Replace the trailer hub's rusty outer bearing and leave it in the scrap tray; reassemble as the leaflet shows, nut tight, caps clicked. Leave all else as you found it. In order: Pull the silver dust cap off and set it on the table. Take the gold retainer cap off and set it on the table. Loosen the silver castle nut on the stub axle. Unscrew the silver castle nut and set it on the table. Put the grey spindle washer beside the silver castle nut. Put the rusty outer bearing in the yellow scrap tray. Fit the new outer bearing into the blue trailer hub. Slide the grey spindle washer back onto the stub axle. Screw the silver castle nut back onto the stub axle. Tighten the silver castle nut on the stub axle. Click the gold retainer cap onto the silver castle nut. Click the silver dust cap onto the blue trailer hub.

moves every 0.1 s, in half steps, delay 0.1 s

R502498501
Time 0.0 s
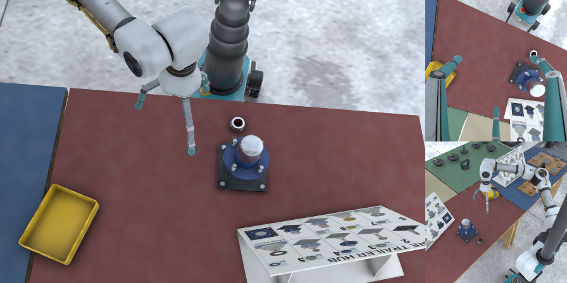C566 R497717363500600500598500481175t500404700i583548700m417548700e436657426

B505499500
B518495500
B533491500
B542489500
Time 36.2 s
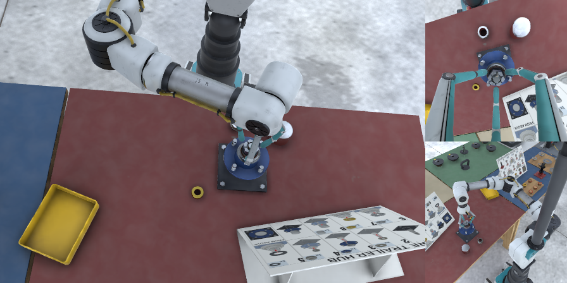C566 R544741355500600500566500425050t500469699i527516699m473516699e462680386

R502498501498640501500
R501498502498646501500m499500500
R501498502498646501500
R501498502500648500500
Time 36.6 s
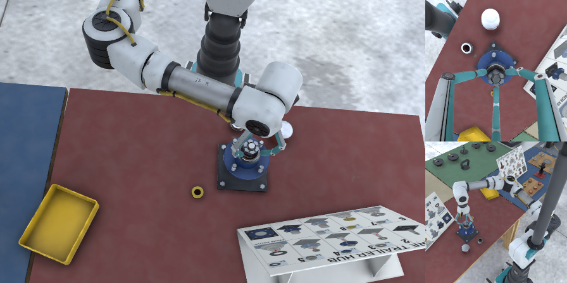C566 R544741355499600500500500400050t500468699i527516699m473516699e462679386

R502498501500646500500
R502498501500648500500
R502498501498646501500e497484503
R503498503498648501500
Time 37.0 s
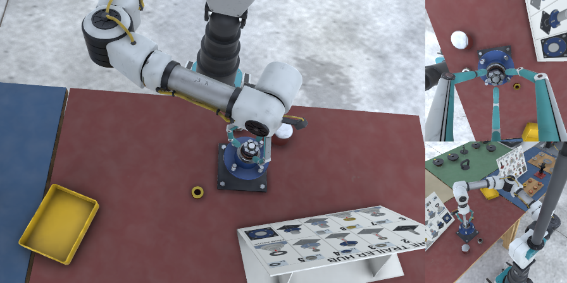C566 R543741355500600500428500431051t500468699i527516699m472516699e461678387

R502498501498646501500
R502498501500648500500
R502498501500648500500
R502500501500648500500
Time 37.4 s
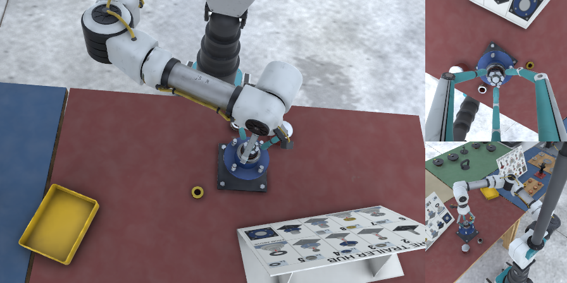C566 R544741355500600500400500504051t500468699i527516699m472516699e461675387

R503498503498646501500
R503498503498646501500
R502498501498646501500
R502498501500648500500
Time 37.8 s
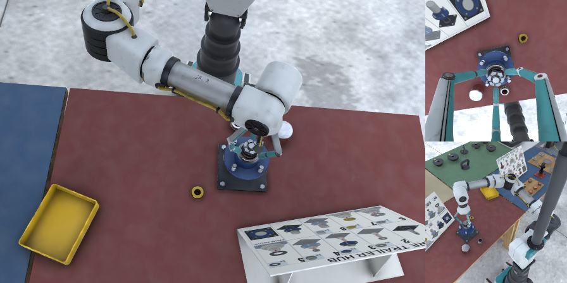C566 R544741355500600500434500575051t500468699i527516699m472516699e461673387

R502498501500648500500
R502498501500648500500
R502498501500648500500e501480504
R502498501500648500500
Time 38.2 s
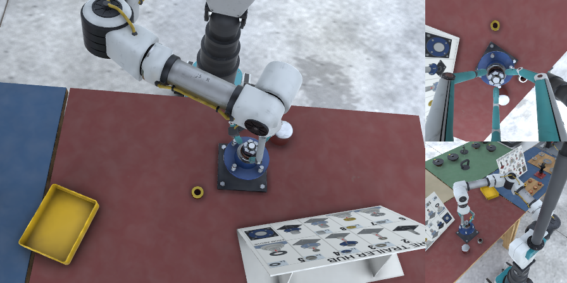C566 R544741355500600500509500600051t500468699i527516699m472516699e461671388

R502498501500646500500
R501498502500646500500
R502498501500638500500t500503500i497498500m503498500
R502498501500610500500t500509500i492495500m508495500
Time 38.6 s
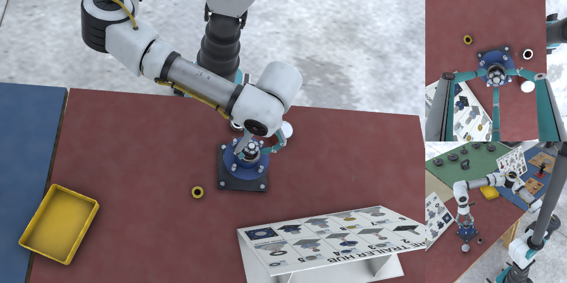C566 R544741355500600500578500563051t500468699i527516699m472516699e461668389

R502500501500576500500t500511500i490494500m510494500
R502498501500542500500t500511500i490494500m510494500
Rt500502499i495498498m505498498
Rt500511495i483491493m516491493
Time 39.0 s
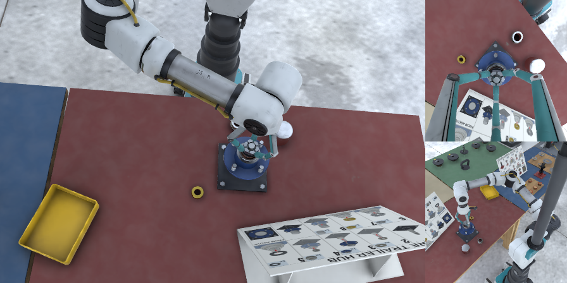C566 R544741355500600500599500517033t500478700i521511700m480511700e462666389

Rt500520492i472485488m526484488
Rt500521493i471485488m527483488
Ri471485488
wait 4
R501494502501454502500
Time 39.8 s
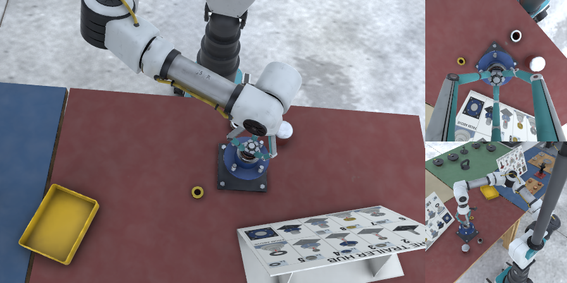C566 R544741355500600500599500514030t500479698i520510699m482511699e461666389

R501494502500410500500
R502494501500374500500
R502494501500360500500
R502496501498354501500
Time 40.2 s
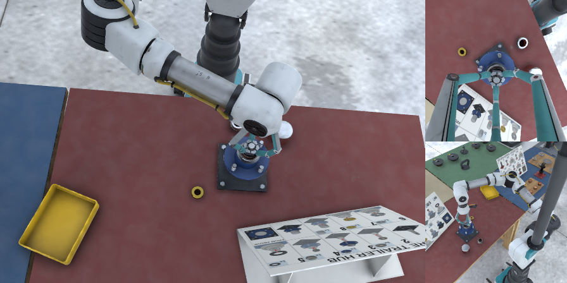C566 R544741355500600500588500548030t500479698i519511699m481510699e461667389

R503496503498352501500
R501494504500352500500t500522492i468481486m532482486
R501496502501354502500t500519494i472484488m528485488
R501496502500354500500i473484488
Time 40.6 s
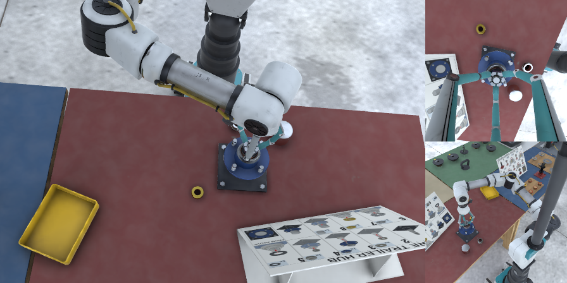C566 R544741355500600500526500596030t500479698i518511699m481510699e461671388

R501496502500352500500
R501494502500352500500
R501494502500352500500t500523492i470481486m533483485
R501494502500352500500t500526490i466479483m538482482
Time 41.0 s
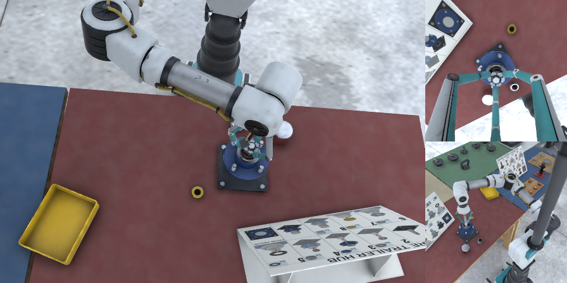C566 R544741355500600500449500586030t500479698i518511698m480510699e461673387

R501494502500352500500t500529489i462477481m541480480
R501496502500352500500
R501496502500354500500
R501494502500354500500i463477481e500502500
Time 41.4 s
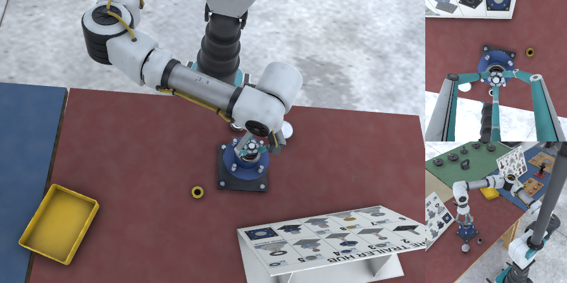C566 R544741355500600501402500522029t500479698i518511698m481510699e461676387

R501494502500354500500
R501494502500352500500
R500494500500352500500
R500494500500352500500
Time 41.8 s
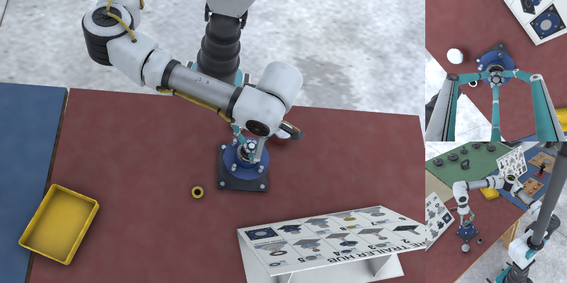C566 R544741355500600500416500445029t500479698i519510698m481510699e461676387

R500494500500352500500
R500496500500352500500
R500496500500352500500
R500496500500354500500
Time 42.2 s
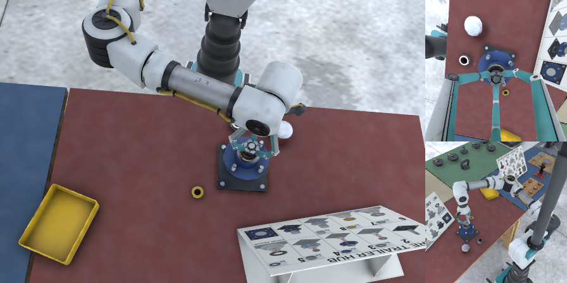C566 R544741355500600500482500402029t500479698i519510698m482510698e461678386

R500494500500358500500t500522492i470483487m530484487
R502494499500384500500t500508498i489494497m511494497
R502496501500416500500t500499500i500501500m499500500
R502496501500452500500t500499500i501500500m499500500
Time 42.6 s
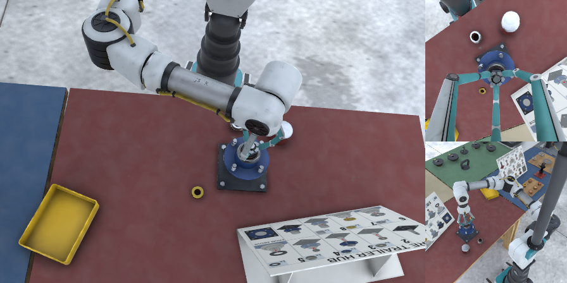C566 R544741355500600500561500420031t500478698i520510699m481511699e461680386

Rt500498500i501501500m498501500
Rt500498500i501500500m499501500
Rt500494500i504502500m494504500
Rt500493501i506504500m494504500
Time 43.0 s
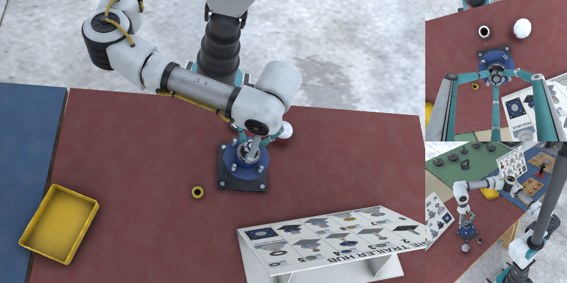C566 R543740355500600500572500430036t500476698i522512699m479511699e461680386

Ri505503500
Rm498502500
Rm499501500
hold
R502500501
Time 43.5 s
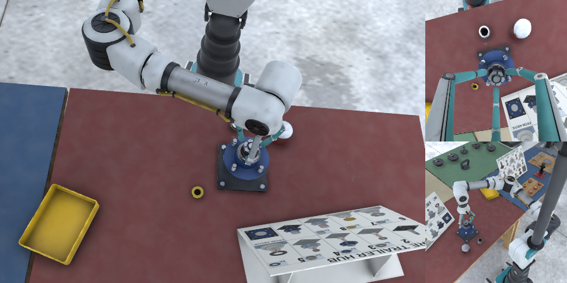C566 R544740355500600500572500430050t500469699i528515699m473516699e461680386

Rt500499500
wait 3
R503498503500544500500
R503498503500590500500
R503498503500628500500
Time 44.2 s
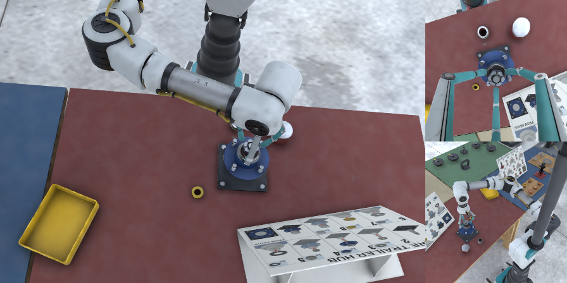C566 R544741355500600500558500419050t500468699i528515699m473516699e461680386

R502498501500642500500
R502498501500644500500
R501498502501646502500
R501498502501646502500
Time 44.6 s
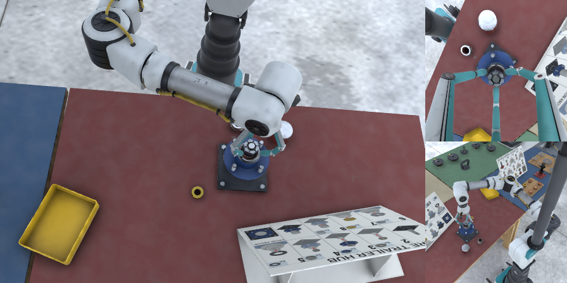C566 R544741355500600500484500401050t500468699i528515699m473516699e461679386

R502498501498648501500
R502498501498648501500e499484502
R502498501498648501500
R502498501500646500500
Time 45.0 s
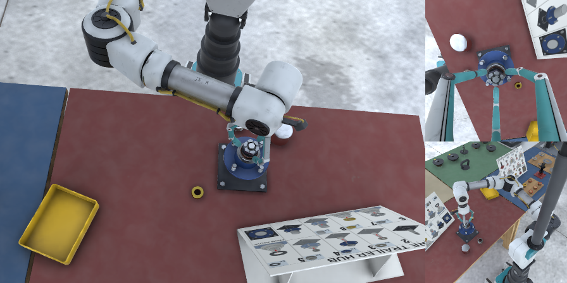C566 R544741355500600500418500443050t500468699i528515699m473516699e461677387

R502498501500646500500
R502498501500646500500
R501498502498648501500
R503498503498648501500
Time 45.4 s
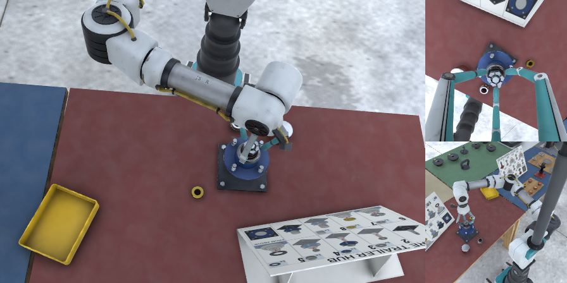C566 R544741355500600500400500510050t500468699i528515699m473516699e461675387

R503498503498648501500
R503498503500646500500
R502498501500646500500
R502498501500646500500
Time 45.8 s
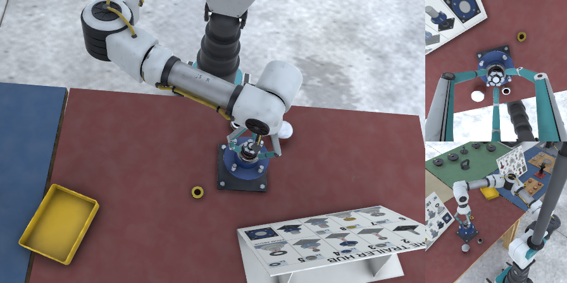C566 R544741355500600500438500579050t500468699i528515699m473516699e461673387

R502498501500648500500
R502498501500648500500
R502498501500648500500
R501498502500646500500e499480504
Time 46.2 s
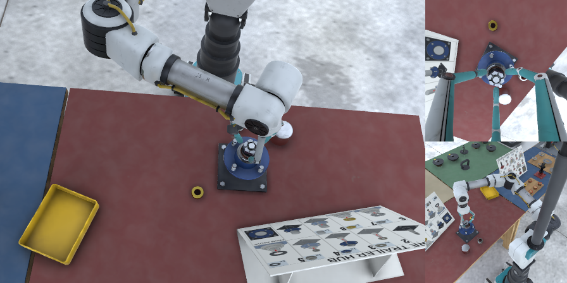C566 R544741355500600500514500599050t500468699i528515699m473516699e461671388

R501498502500646500500
R502498501500646500500
R502498501501642502500t500502500i498499500m502499500
R502498501500616500500t500508500i493496500m507496500
